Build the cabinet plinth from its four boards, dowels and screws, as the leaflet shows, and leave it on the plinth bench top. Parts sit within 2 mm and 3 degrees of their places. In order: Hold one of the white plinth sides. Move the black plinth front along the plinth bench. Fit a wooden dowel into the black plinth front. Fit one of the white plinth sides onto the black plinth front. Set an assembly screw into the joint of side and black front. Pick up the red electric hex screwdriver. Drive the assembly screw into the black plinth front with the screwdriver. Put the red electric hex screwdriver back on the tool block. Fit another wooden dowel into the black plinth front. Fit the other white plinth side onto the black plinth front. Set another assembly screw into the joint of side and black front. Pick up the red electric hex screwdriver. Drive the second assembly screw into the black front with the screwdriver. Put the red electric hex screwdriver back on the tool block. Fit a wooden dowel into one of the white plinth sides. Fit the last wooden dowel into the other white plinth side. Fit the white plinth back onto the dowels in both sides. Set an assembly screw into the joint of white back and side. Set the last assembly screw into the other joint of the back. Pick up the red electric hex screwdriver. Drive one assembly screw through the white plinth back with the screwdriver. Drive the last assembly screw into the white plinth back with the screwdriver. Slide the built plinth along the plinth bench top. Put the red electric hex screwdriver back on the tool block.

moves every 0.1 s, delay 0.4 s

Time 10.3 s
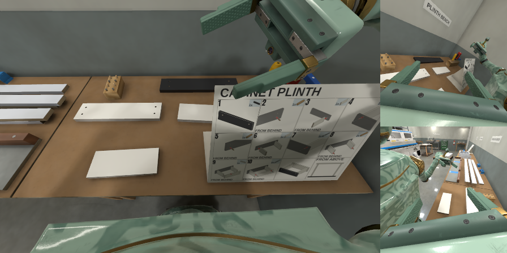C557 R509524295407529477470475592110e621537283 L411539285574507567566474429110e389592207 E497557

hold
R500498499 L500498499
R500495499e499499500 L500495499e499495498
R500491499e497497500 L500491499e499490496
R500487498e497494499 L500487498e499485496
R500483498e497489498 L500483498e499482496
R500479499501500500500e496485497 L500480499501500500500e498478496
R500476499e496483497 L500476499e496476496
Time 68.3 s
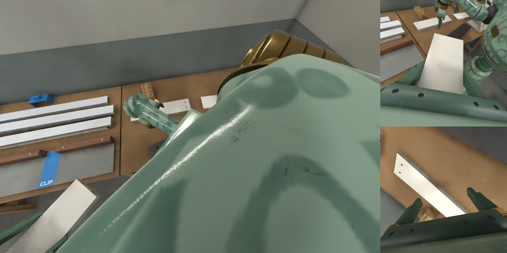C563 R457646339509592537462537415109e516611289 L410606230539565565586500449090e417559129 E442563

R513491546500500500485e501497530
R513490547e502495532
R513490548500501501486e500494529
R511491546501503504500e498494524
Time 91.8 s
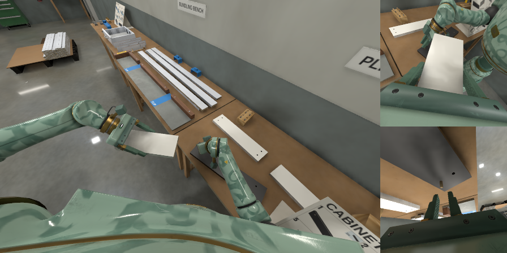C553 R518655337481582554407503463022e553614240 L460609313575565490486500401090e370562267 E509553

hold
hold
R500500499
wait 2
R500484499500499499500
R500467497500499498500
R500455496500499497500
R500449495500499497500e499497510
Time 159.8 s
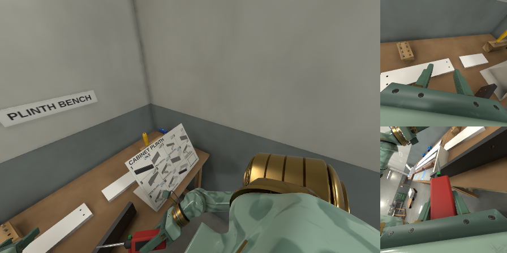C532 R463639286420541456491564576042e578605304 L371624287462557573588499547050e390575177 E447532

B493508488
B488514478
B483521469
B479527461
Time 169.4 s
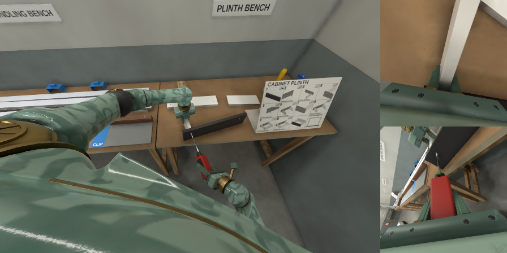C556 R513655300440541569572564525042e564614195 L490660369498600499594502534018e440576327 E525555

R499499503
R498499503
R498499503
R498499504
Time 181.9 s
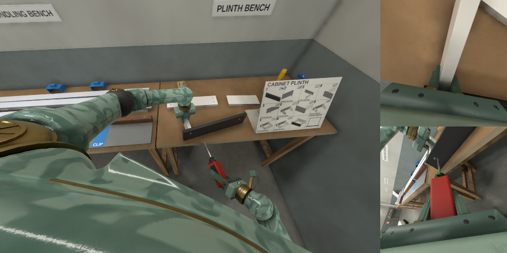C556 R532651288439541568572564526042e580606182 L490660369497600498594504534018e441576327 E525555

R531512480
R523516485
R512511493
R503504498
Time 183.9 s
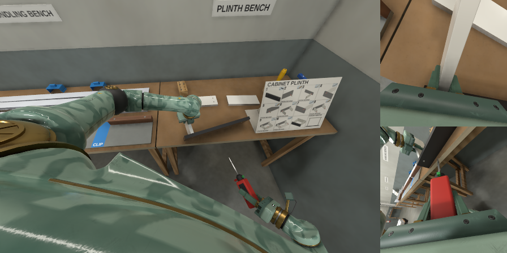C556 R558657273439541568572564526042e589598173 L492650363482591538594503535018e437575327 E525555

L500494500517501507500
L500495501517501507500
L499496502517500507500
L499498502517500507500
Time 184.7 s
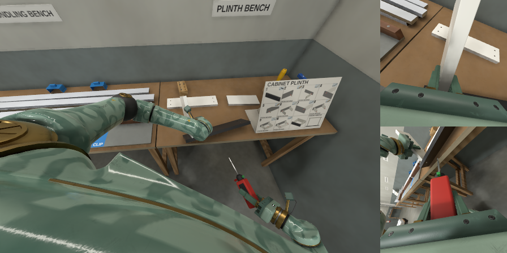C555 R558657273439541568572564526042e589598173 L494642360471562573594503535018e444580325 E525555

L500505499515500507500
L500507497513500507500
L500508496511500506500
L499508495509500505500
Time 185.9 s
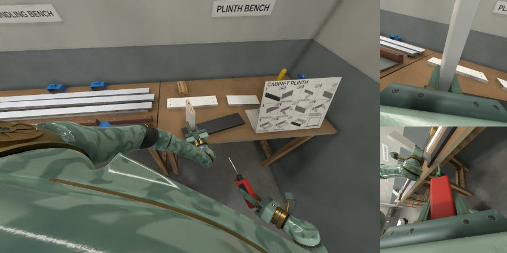C555 R558657273439541568572564526042e589598173 L497641356465498594594502535018e460598307 E525555

L500500500
hold
R500499499501500500500
L500500498
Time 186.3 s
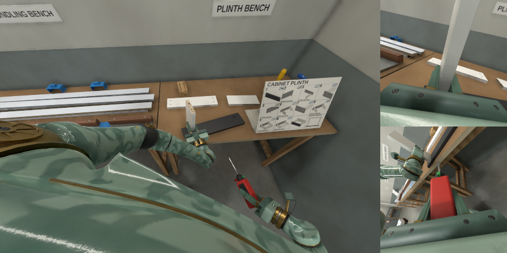C555 R558657273439541568572564526042e589598173 L497641356465499594594502535018e460598307 E525555

L503500489
L507500479
L509499474
L509499473
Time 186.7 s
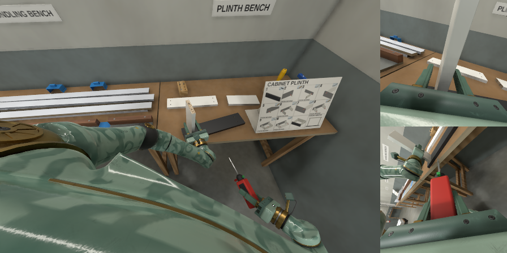C556 R558657273439541568572564526042e589598173 L497641356465499594594502535050e460598307 E525555

L509500474e502514476
L508500476e502513476
L505500485
hold
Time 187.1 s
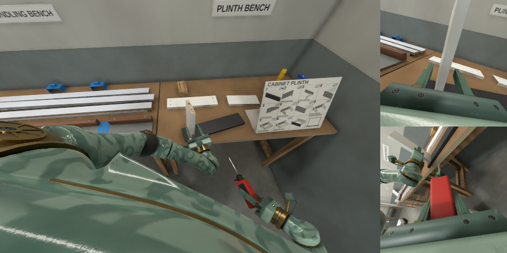C556 R558657273439541568572564526042e589598173 L501641347465499594594502535050e460601302 E525555

L500500500
hold
hold
hold
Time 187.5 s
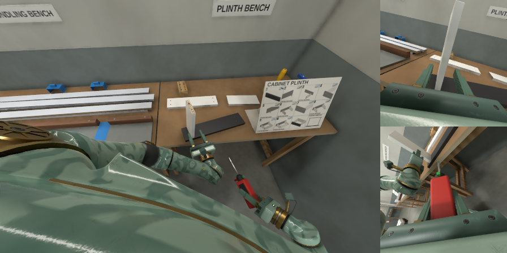C555 R558657273439541568572564526042e589598173 L504641339465499594594502535050e461606293 E525555

R506488507501509506500 L511492497496503499500
R512476516502517512500e481504490 L524484494492507499500e499499504
R516468520502522516500e476505490 L533478491489510499500e501499503
R520464522502525520500e474506492 L537475489488511498500e504498503
R521462523502525522500e474506495 L539474489487512498500e509495505
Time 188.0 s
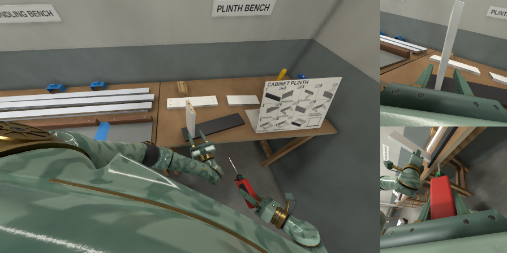C556 R558656273440540570572565525042e587598172 L504641338466499594594503534050e461605294 E525555

R521462523502524524500e477507499 L539474490487512499500e513492509
R521463523503523525500e482507502 L539473490487512499500e517489511
R521463522503521526500e488506504 L539472489487512498500e519488511
R520463522502520527500 L537471489487512498500e519486510
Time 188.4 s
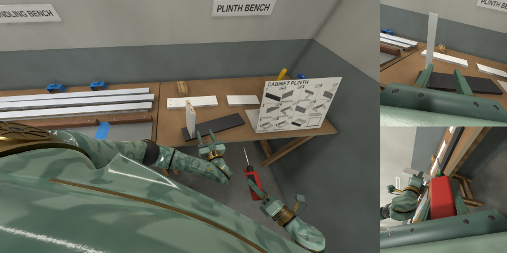C556 R565644281456527586560579506042e580600169 L517633335477514596597505522050e462605295 E525555

R520463522502519528500 L535469491487512499500e519485510
R520462522503518529500 L530466496487511498500e516485512
R520462522503517529500 L521463502487511498500e510485514
R521463522502516530500 L503463511490509499500e498488517
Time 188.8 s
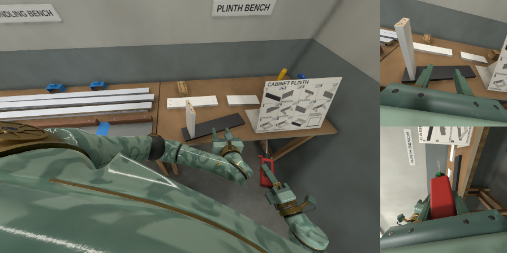C556 R574629291481512597527596493042e572602169 L535621331494535594600505504050e469601299 E525555

R520464521502515530500 L485465520495505499500
R519464521501515529500 L472469526498502499500
R520463521501515529500 L465474528
R521463522501514530500 L463478528
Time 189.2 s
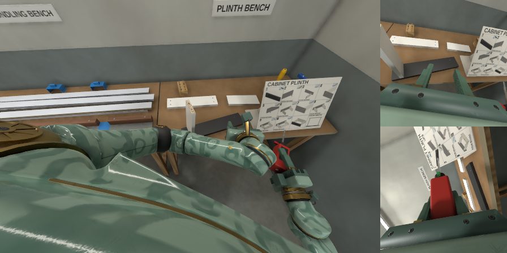C556 R583613301506506600481598495042e586600174 L548607329511553584599502487050e475594304 E525555

R522462522501515530500 L463480528
R522462523500515530500 L467482525e470490516
R521461523499515529500 L473486520
R522460524499516528500 L484492511
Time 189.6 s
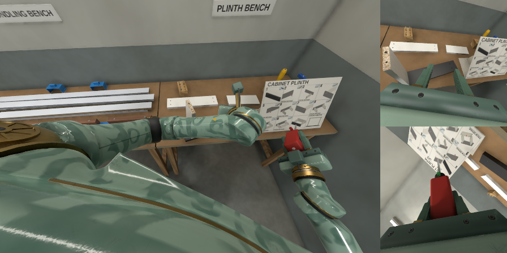C556 R594596311527514595436576507042e594603192 L536592341515558580598499481050e463591313 E525555

R522460524498517526500 L495497503
R522460524498517524500
R522460523498517521500
R522459523497517518500
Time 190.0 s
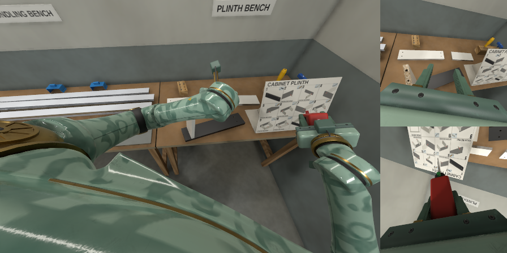C556 R604579322539529588412542525042e588607221 L523585351515558580598499482050e453588318 E525555

R521459523497517515500
R518463520498516512500
R515470515498513508500
R509482507499507504500
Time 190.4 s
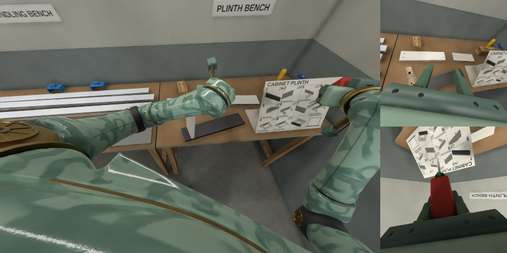C556 R613564331545545577411514544042e580599248 L522585351515558580598500482050e453588318 E525555

hold
R502500499500501499500
R501500499
hold
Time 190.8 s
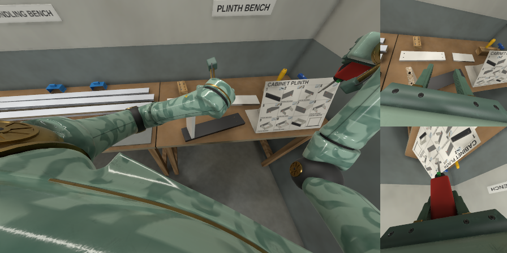C556 R621549340552557564422500563042e576579271 L522585351515558580598500482050e453588318 E525555

hold
B501499500
B503497501
B505495502
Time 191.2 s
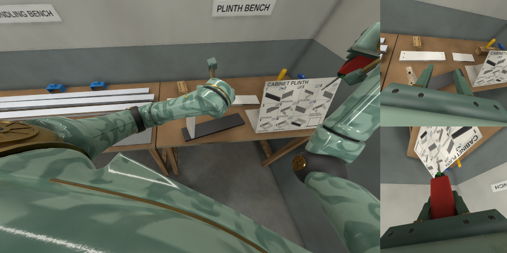C556 R622547341553557563424500565042e576577272 L522585351515558580598500482050e453588318 E525555

B507493503
B509491504
B511490505
B512488505
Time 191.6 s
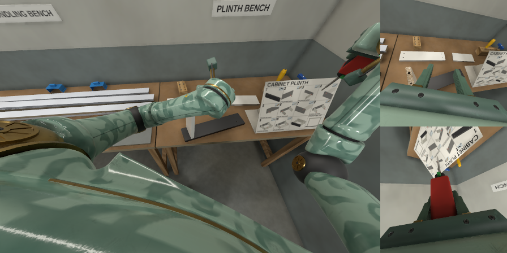C556 R622547341553557563424500565042e576577272 L522585351515558580598499482050e453588318 E525555

B514486505
B516484506
B518483507
B519481508
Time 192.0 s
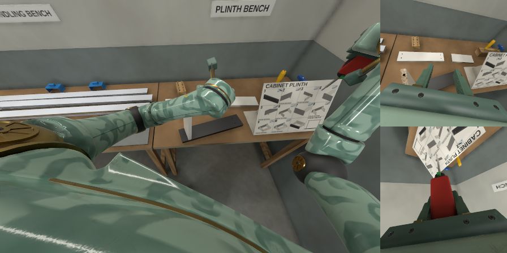C556 R622547341553557563424500565042e575577271 L522585351515558580598500482050e452588318 E525555

B521479509
B523478509
B524478509
B524476510
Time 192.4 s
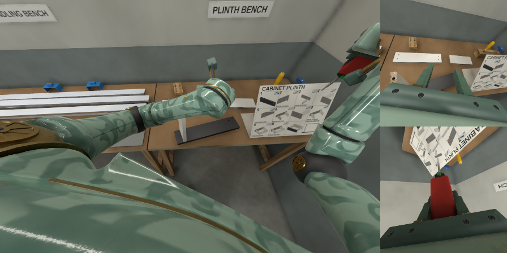C556 R622547341553557563424500565042e576577272 L522585351515558580598500482050e453588318 E525555

B525475511
B527474511
B528474511
B528473511
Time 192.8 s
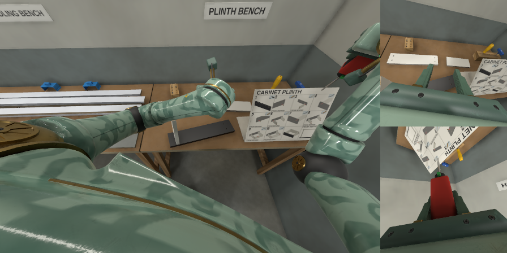C556 R622547341553557563424500565042e574577271 L522585351515558580598500482050e451588318 E525555

B528472512
B529472512
B529472512
B529471512
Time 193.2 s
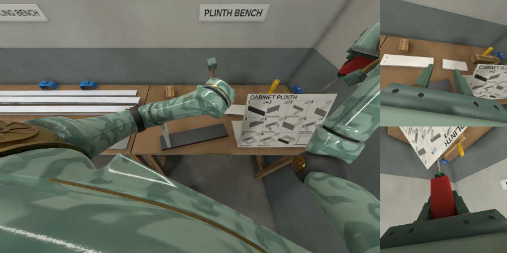C556 R622547341553557563424500565042e574577271 L522585351515558580598500482050e451588317 E525555

B529471512
B530472511
B529472511
B528472512
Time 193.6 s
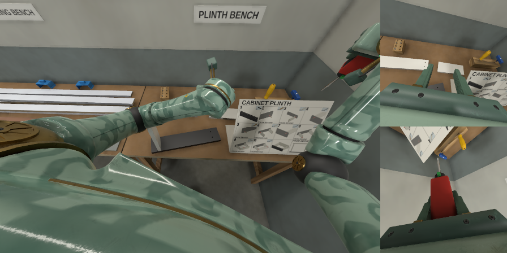C556 R622547341553557563424500565042e576577272 L522585351515558580598500482050e453588318 E525555

B528473512
B527474511
B526475510
B525476510
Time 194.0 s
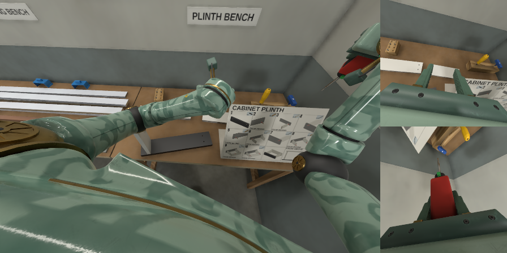C556 R622547341553557563424500565042e574577271 L522585351515558580598500482050e451588317 E525555

B524477510
B523478509
B521479508
B520480508
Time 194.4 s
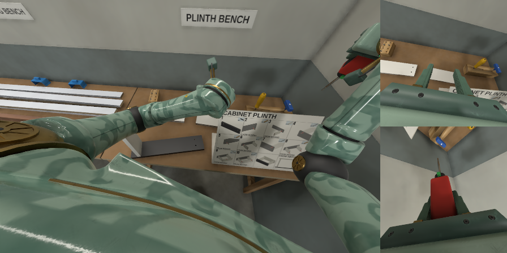C556 R622547341553557563424500565042e576577272 L522585351515558580598500482050e453588318 E525555

B518482508
B517483507
B515485506
B513487505
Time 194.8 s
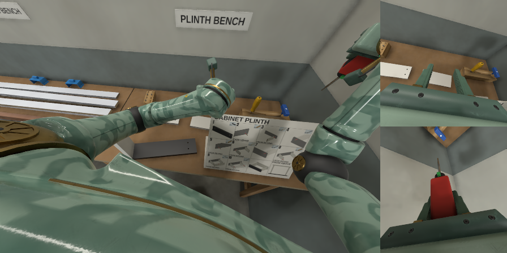C556 R622547341553557563424500565042e575577272 L522585351515558580598500482050e453588318 E525555

B512489505
B510491504
B507493503
B505494502
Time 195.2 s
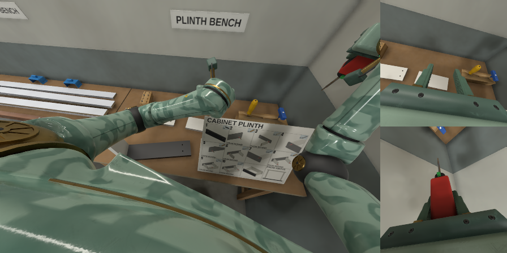C556 R622547341553557563424500565042e575577271 L522585351515558580598500482050e452588318 E525555

B504496502
L499499499
hold
hold
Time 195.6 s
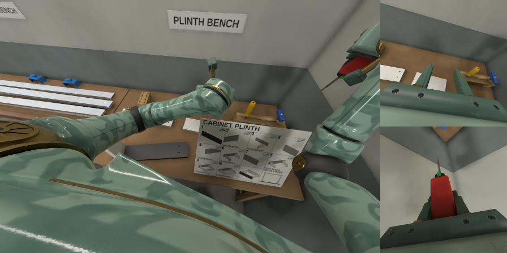C556 R622547341553557563424500565042e576577272 L522585351515558580598500482050e453588318 E525555

hold
hold
hold
hold
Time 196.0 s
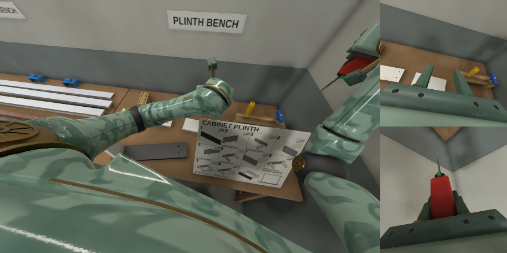C556 R622547341553557563424500565042e576577272 L522585351515558580598500482050e453588318 E525555

hold
hold
hold
E494498
E473488
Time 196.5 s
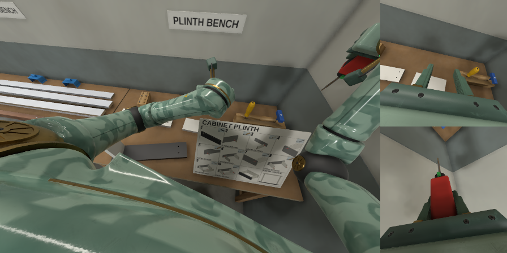C556 R622547341553557563424500565042e576577272 L522585351515558580598500482050e453588318 E525555

E442473
E410458
E389448
E385446
E401453
